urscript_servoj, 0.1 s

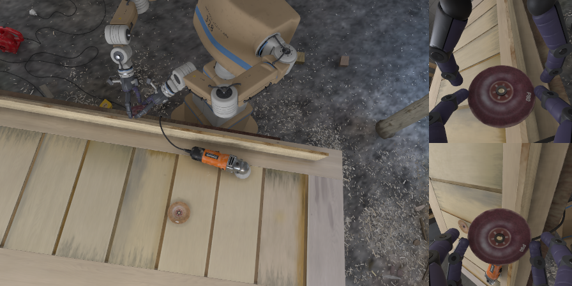R joints 86 5 -80 54 -63 3 -90, 540 9 1008, 21 53 -82, -62 -58 -53, 116, tips 0 -67 146, 0 66 146. L joints 93 9 -105 99 -55 -48 -159, 525 30 1007, 74 -22 -63, -62 -58 -52, 93, tips 0 56 146, 0 -53 146. Torso joints 555. Camera 747 646 2216, -30 -24 -93, -79 60 10
servoj([1.5027, 0.0859, -1.3936, 0.9342, -1.0968, 0.0537, -1.5781]) # right
rq_move(20) # right
set_thumb([0.000, -0.067, 0.146]) # right
set_index([0.000, 0.066, 0.146]) # right
servoj([1.6241, 0.1566, -1.8306, 1.7240, -0.9638, -0.8347, -2.7703]) # left
rq_move(67) # left
set_thumb([0.000, 0.056, 0.146]) # left
set_index([0.000, -0.053, 0.146]) # left
set_torso([0.555])

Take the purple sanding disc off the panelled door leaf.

servoj([1.4975, 0.0748, -1.3998, 0.9194, -1.0845, 0.0526, -1.5831]) # right
rq_move(19) # right
set_thumb([0.000, -0.067, 0.145]) # right
rq_move(98) # left
set_thumb([0.000, 0.050, 0.146]) # left
set_index([0.000, -0.044, 0.147]) # left
